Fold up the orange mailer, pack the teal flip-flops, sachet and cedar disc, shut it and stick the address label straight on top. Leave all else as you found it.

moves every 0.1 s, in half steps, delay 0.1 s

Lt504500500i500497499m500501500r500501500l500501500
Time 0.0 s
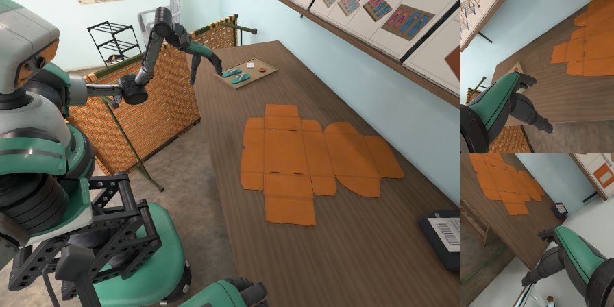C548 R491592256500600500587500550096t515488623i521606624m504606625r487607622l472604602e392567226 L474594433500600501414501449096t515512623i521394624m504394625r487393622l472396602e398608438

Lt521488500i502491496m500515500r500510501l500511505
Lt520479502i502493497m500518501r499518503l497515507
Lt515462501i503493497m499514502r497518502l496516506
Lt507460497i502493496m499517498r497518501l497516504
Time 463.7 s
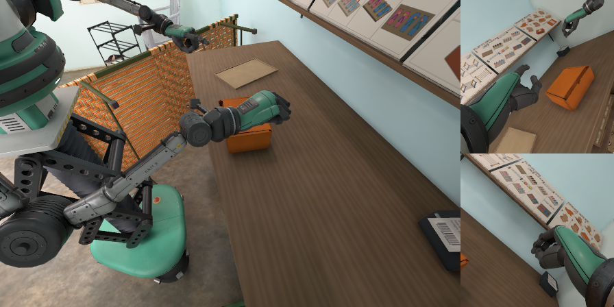C548 R528582348568570522562429533000t515557615i523550620m505544614r490540566l479540559e410587288 L464582452544587478422549540000t538417586i527357597m505459564r490462558l479463555e348530496

R519458410514536478500 L515440540494504489500
R520454405514538475500 L515448535495502490500
R519454410513538477500 L508472518
R515464430510530482500 L502492504499500499500
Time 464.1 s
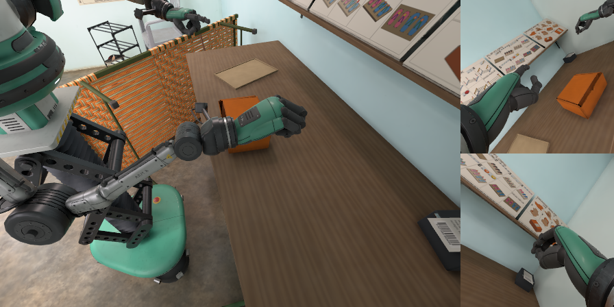C548 R532572329583555509555417510000t515557615i523550620m505544614r490540566l479540559e403594299 L467571459549583474427556539000t538417586i527357597m505459564r490462558l479463555e347525496

R509484466505516491500
R504498490503506497500
hold
hold
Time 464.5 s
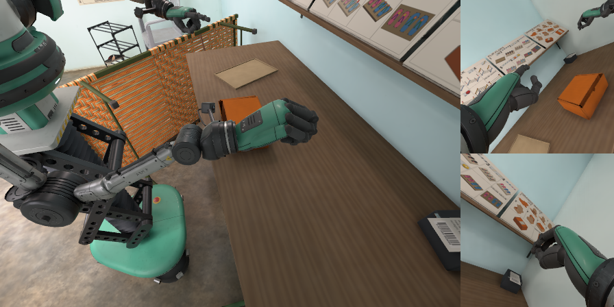C548 R534568322587550503550413501000t515557615i523550620m505544614r490540566l479540559e402595308 L467570460550583474427556539000t538417586i527357597m505459564r490462558l479463555e346525496

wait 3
L500500500
hold
hold
B501500500
B507499500
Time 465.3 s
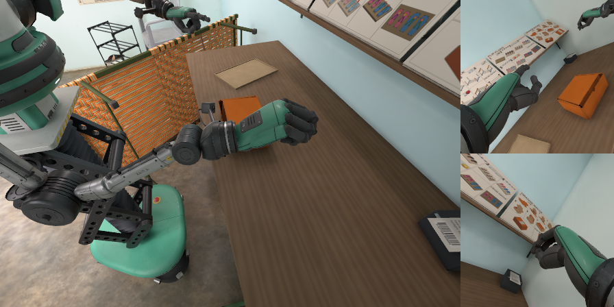C548 R534569322587550502550413501000t515557615i523550620m505544614r490540566l479540559e402595309 L467571460550583474427556539000t538417586i527357597m505459564r490462558l479463555e347525496

B515497500
B522495500
R510506501 B528494500
B534493501
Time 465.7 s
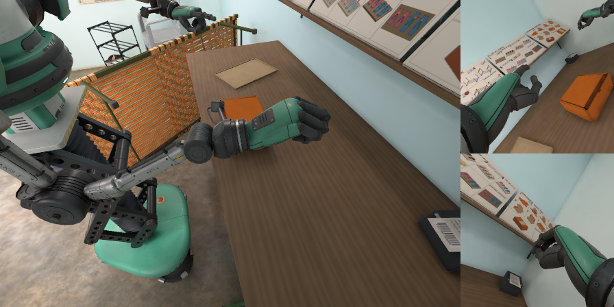C548 R540568322587550502550413501000t515557615i523550620m505544614r490540566l479540559e408595309 L474570460550583474427556539000t538417586i527357597m505459564r490462558l479463555e352525497

B538492501
B538492500
B537492500
B534493500
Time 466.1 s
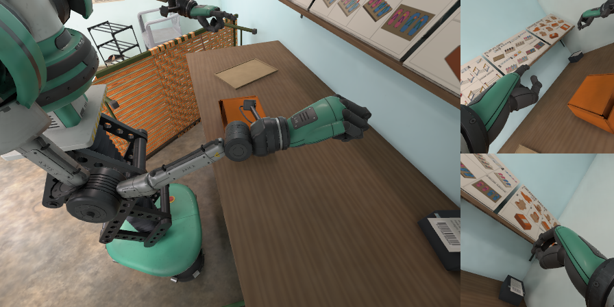C548 R558569323586550503550413501000t515557615i523550620m505544614r490540566l479540559e424595310 L491571460550583474427556539000t538417586i527357597m505459564r490462558l479463555e368525497

B530494500
B523495500
B515497501
B507499500
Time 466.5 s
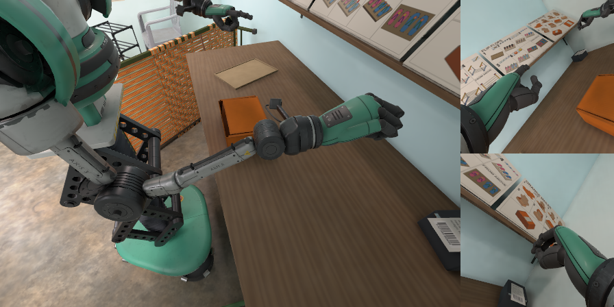C548 R570569324586550503550414501000t515557615i523550620m505544614r490540566l479540559e437595310 L503571461549583474427556539000t538417586i527357597m505459564r490462558l479463555e381525497

hold
hold
hold
hold
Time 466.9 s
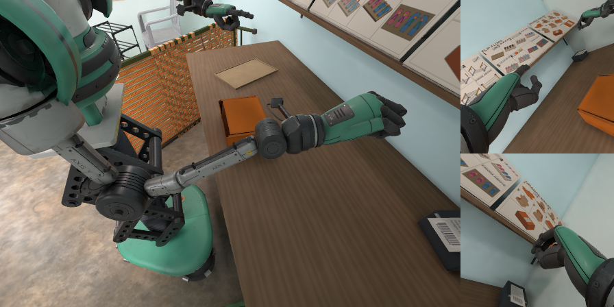C548 R570568324587550503550413501000t515557615i523550620m505544614r490540566l479540559e439595310 L503570461550583474427556539000t538417586i527357597m505459564r490462558l479463555e383525498

hold
hold
hold
hold
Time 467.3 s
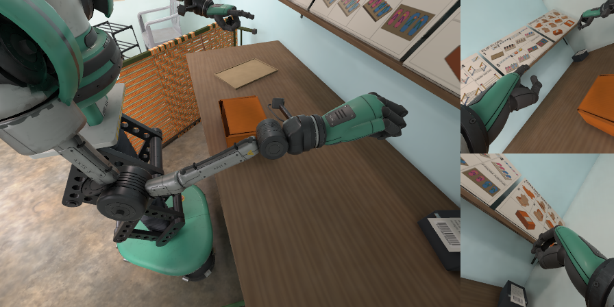C548 R571569324587550503550413501000t515557615i523550620m505544614r490540566l479540559e439595310 L504571461550583474427556539000t538417586i527357597m505459564r490462558l479463555e383525498

R500502500 L500502500
R500514500e500514503 L500514500e501512501
R501528499e500530503 L500528500e501522501
R501542501e503544503 L501540499e504534501
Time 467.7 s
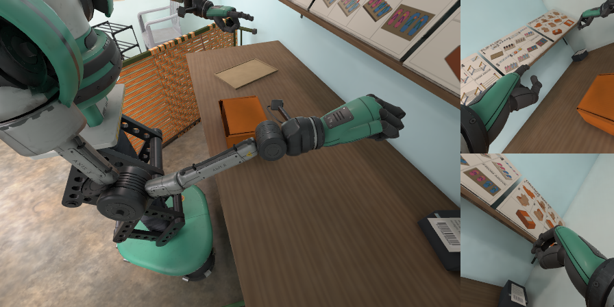C548 R570571324586550503550413501000t515557615i523550620m505544614r490540566l479540559e439596311 L503573461550583474427556539000t538417586i527357597m505459564r490462558l479463555e383526498

R501548501500500500500e502548504 L503548500e504538501
R500558500e497550506 L501556501499500501500e506542503
R500550500e500548503 L500548500e504538501
R500544500e501546501 L499544499e503538500
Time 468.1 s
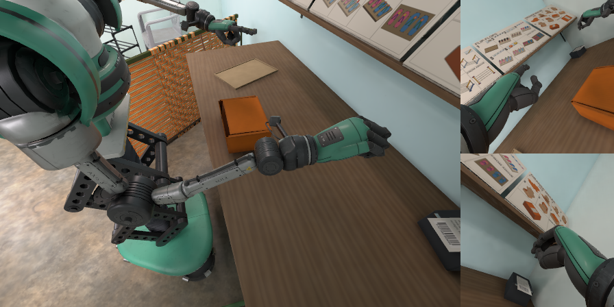C548 R570583324586551503550414501000t515557615i523550620m505544614r490540566l479540559e438606312 L504584461549583474426556538000t538417586i527357597m505459564r490462558l479463555e384534498

R500542500e501544501 L499542499e501536501
R500538500e503544500 L500538500e503534500
R500540500499500501500e503544500 L500540500e503538500
R500540500e501544501 L500542500e501540501
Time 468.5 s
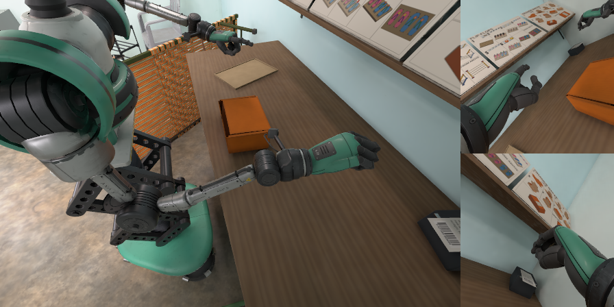C548 R571592324586550503550414501000t515557615i523550620m505544614r490540566l479540559e439616312 L504594461549583474426556538000t538417586i527357597m505459564r490462558l479463555e385542498

R500538500e501544501 L501538499e501538501
R500536500e503544500 L500538500e500538500
R500536500e503546500 L499536499e500538500
R499534499501500499500e503546500 L499534499e499538499
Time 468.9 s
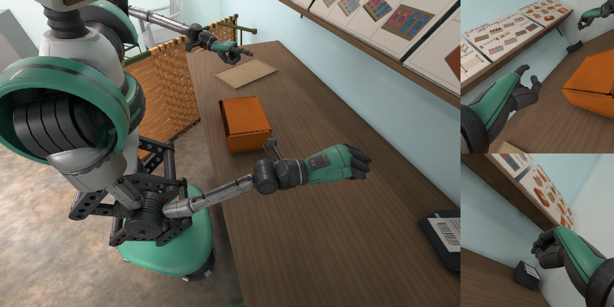C548 R571601324586551502551414502000t515557615i523550620m505544614r490540566l479540559e439626312 L504602461549583474426556538000t538417586i527357597m505459564r490462558l479463555e385551498

R499532499e504546501 L500532500e499538499
R499522499e508546500 L500524500501502499500e497536497
Re507530501 Le494524497
L499500499
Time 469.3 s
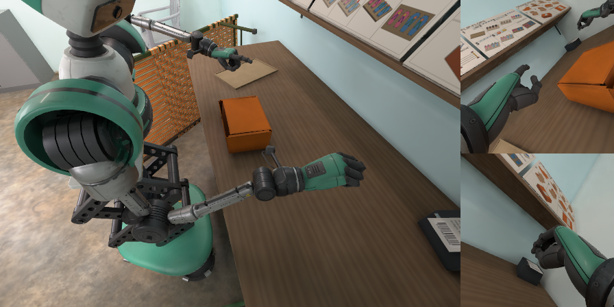C548 R570607324586551503551414501000t515557615i523550620m505544614r490540566l479540559e440636312 L504609461549583474427556539000t538417586i527357597m505459564r490462558l479463555e384559498

hold
R497502500
R500504500500500500500
hold
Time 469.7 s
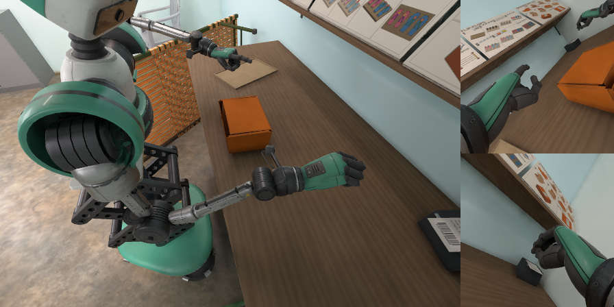C548 R570606324586550503550414501000t515557615i523550620m505544614r490540566l479540559e441637312 L503608461550583474427556539000t538417586i527357597m505459564r490462558l479463555e384560498

hold
hold
hold
hold
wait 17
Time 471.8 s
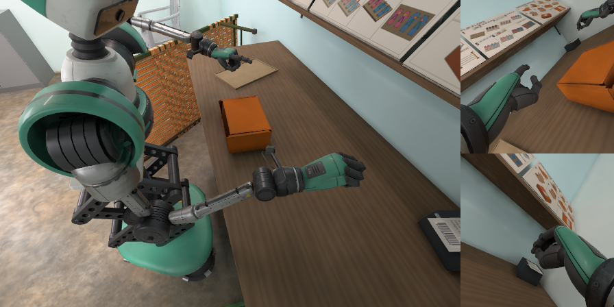C548 R570606324586550503550414501000t515557615i523550620m505544614r490540566l479540559e441637312 L503608461550583474427556539000t538417586i527357597m505459564r490462558l479463555e384560498

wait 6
Re499498489
R499500501e501496466
Re503492449
Re504488442
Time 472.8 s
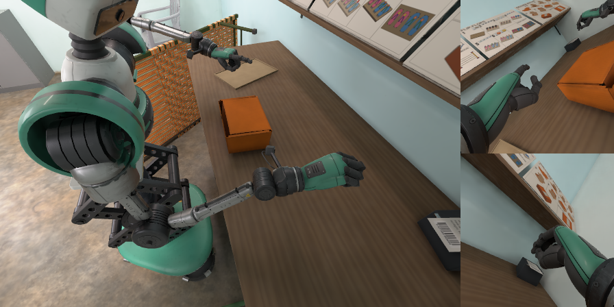C548 R570606324586550502550414501000t515557615i523550620m505544614r490540566l479540559e441637309 L503608461550583474427556539000t538417586i527357597m505459564r490462558l479463555e384560498

R500498500e507482439
Re508480437
Re511476437
R500500503e513470434
